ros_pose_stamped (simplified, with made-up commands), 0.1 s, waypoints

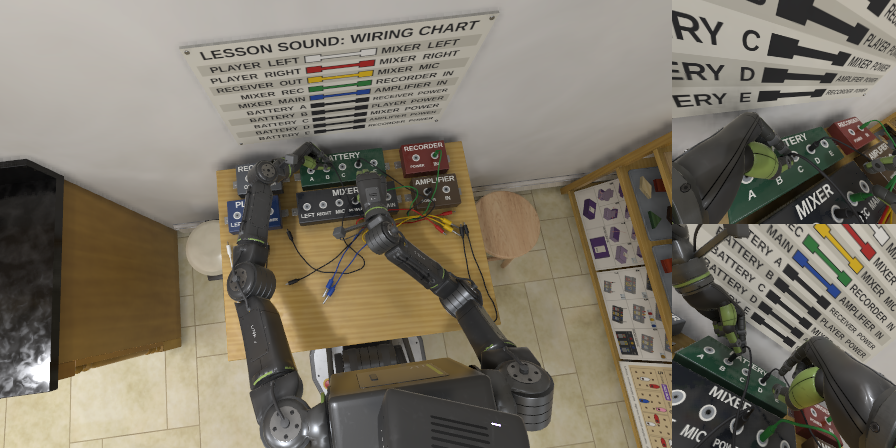R 580 -9 968, 49 1 -87, 87 0 49, 6, tips 15 32 124, 16 62 126, 6 44 74, -10 40 66, -21 39 60. L 667 74 919, -24 -77 -60, -97 20 12, 0, tips 14 -39 125, 17 -51 126, 7 -44 65, -10 -43 58, -22 -41 53. Base. Camera 255 104 1965, 21 -3 -98, -14 -99 0
right_pose: {position: {x: 0.5802, y: -0.0085, z: 0.9675}, orientation: {x: 0.685, y: 0.684, z: 0.183, w: 0.173}}
right_gripper: {position: 0.0058}
right_thumb: {thumb_x: 0.0152, thumb_y: 0.0319, thumb_z: 0.1240}
right_index: {index_x: 0.0157, index_y: 0.0619, index_z: 0.1257}
right_middle: {middle_x: 0.0064, middle_y: 0.0435, middle_z: 0.0739}
right_ring: {ring_x: -0.0098, ring_y: 0.0404, ring_z: 0.0660}
right_little: {little_x: -0.0212, little_y: 0.0393, little_z: 0.0595}
left_pose: {position: {x: 0.6666, y: 0.0739, z: 0.9187}, orientation: {x: 0.585, y: -0.676, z: 0.238, w: 0.380}}
left_gripper: {position: 0.0000}
left_thumb: {thumb_x: 0.0141, thumb_y: -0.0389, thumb_z: 0.1247}
left_index: {index_x: 0.0166, index_y: -0.0513, index_z: 0.1256}
left_middle: {middle_x: 0.0065, middle_y: -0.0445, middle_z: 0.0653}
left_ring: {ring_x: -0.0102, ring_y: -0.0426, ring_z: 0.0580}
left_little: {little_x: -0.0218, little_y: -0.0410, little_z: 0.0527}
base: {forward: 0.0000, left: 0.0000, turn_left: 0.000}

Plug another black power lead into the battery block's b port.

right_pose: {position: {x: 0.5811, y: -0.0086, z: 0.9673}, orientation: {x: 0.683, y: 0.685, z: 0.186, w: 0.171}}
right_gripper: {position: 0.0064}
right_thumb: {thumb_x: 0.0153, thumb_y: 0.0315, thumb_z: 0.1239}
right_index: {index_x: 0.0156, index_y: 0.0618, index_z: 0.1257}
right_middle: {middle_x: 0.0064, middle_y: 0.0438, middle_z: 0.0735}
right_ring: {ring_x: -0.0099, ring_y: 0.0405, ring_z: 0.0658}
right_little: {little_x: -0.0213, little_y: 0.0397, little_z: 0.0594}
left_pose: {position: {x: 0.6667, y: 0.0745, z: 0.9160}, orientation: {x: 0.585, y: -0.679, z: 0.238, w: 0.374}}
left_gripper: {position: 0.0007}
left_thumb: {thumb_x: 0.0152, thumb_y: -0.0473, thumb_z: 0.1225}
left_index: {index_x: 0.0176, index_y: -0.0447, index_z: 0.1234}
left_middle: {middle_x: 0.0065, middle_y: -0.0442, middle_z: 0.0649}
left_ring: {ring_x: -0.0102, ring_y: -0.0427, ring_z: 0.0580}
left_little: {little_x: -0.0215, little_y: -0.0410, little_z: 0.0528}
base: {forward: 0.0001, left: 0.0000, turn_left: 0.000}
